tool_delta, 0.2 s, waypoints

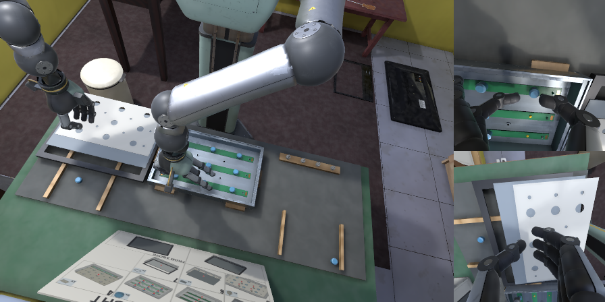R -362 662 429, 0 100 -1, 22 1 98, 10, tips 0 -15 145, 23 13 146, 0 13 146, -23 13 146. L -72 734 299, 0 100 -1, -98 0 18, 28, tips 0 24 129, 23 -102 129, 0 -22 131, -23 -102 130. Base. Camera 1608, 9 88 47, 99 -11 0

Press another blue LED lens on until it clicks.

R500500500500500500501t500499501i500501500m500501500r500501500 L501490504500500500501t500500500i500500500m500500500r500500500 B500500500
